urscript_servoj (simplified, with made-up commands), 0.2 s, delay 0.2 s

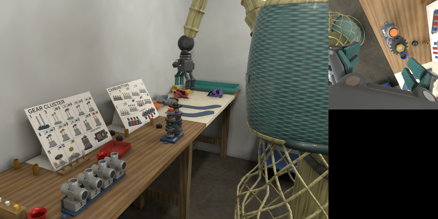R joints 160 22 -27 138 146 17 152, 431 -454 313, 0 0 -100, 48 -88 0, 112. Torso joints 832. Base. Camera 421 992 601, 8 -96 -28, -100 -9 2
servoj([2.7898, 0.3819, -0.4660, 2.4077, 2.5434, 0.2900, 2.6502])
rq_move(1)
set_torso([0.832])
set_base([0.000, 0.000, 0.0000])

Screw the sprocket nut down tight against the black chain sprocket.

halt
